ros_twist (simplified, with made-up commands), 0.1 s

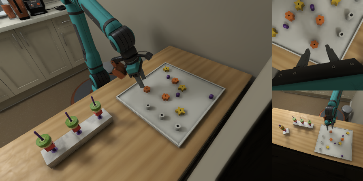R 564 33 85, 25 22 -94, 67 -74 0, 53. Camera 975 -306 540, -58 42 -70, 63 77 -6

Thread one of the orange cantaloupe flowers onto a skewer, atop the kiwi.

twist: {linear: {x: -0.003, y: 0.020, z: -0.035}, angular: {x: -0.01, y: 0.01, z: 0.04}}
gripper: {position: 0.053}
